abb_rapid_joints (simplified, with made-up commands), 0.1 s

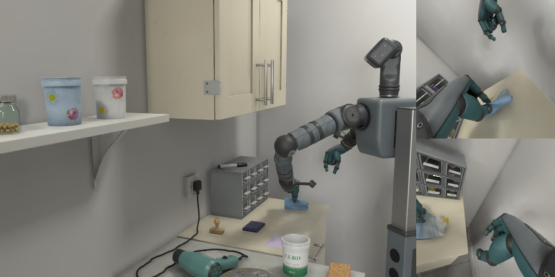R joints 53 27 -75 124 26 -87 79, 380 26 173, -3 17 -99, 98 18 0, 20, tips 15 22 125, 15 71 125, 6 43 74, -10 40 66, -22 39 60. L joints -16 73 -35 107 44 14 6, 352 227 64, 36 -27 -89, -72 53 -45, 0, tips 14 -35 125, 17 -50 125, 7 -45 63, -10 -43 56, -22 -42 51. Torso joints 816. Camera -1285 1165 621, 94 -30 -15, -31 -95 -1
T_ROB_R: MoveAbsJ [52.8,27.1,-75.4,124.3,25.7,-87.2,78.5], v10, fine, tool0;
T_ROB_R: g_MoveTo 20.2;
T_ROB_R: Set_thumb [15.2,22.0,124.6];
T_ROB_R: Set_index [15.2,71.2,125.2];
T_ROB_R: Set_middle [6.4,43.1,74.3];
T_ROB_R: Set_ring [-10.2,39.9,66.0];
T_ROB_R: Set_little [-21.7,38.9,59.7];
T_ROB_L: MoveAbsJ [-16.3,73.0,-34.8,106.9,43.8,13.5,5.6], v10, fine, tool0;
T_ROB_L: g_MoveTo 0.0;
T_ROB_L: Set_thumb [14.0,-35.4,124.7];
T_ROB_L: Set_index [16.8,-50.2,125.3];
T_ROB_L: Set_middle [6.6,-44.8,63.0];
T_ROB_L: Set_ring [-10.4,-43.1,56.1];
T_ROB_L: Set_little [-21.9,-41.5,51.1];
Set_torso [816.0];

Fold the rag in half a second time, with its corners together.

T_ROB_R: Set_thumb [14.7,22.2,123.9];
T_ROB_R: Set_index [15.3,71.3,125.4];
T_ROB_R: Set_middle [6.3,43.0,74.2];
T_ROB_R: Set_little [-21.3,38.9,59.1];
T_ROB_L: MoveAbsJ [-16.8,71.6,-38.4,101.8,40.9,20.7,6.5], v300, fine, tool0;
T_ROB_L: Set_thumb [15.9,-47.2,121.2];
T_ROB_L: Set_index [18.3,-40.1,121.1];
T_ROB_L: Set_middle [6.6,-44.6,63.1];
T_ROB_L: Set_ring [-10.8,-42.7,55.6];
T_ROB_L: Set_little [-21.2,-40.7,51.8];
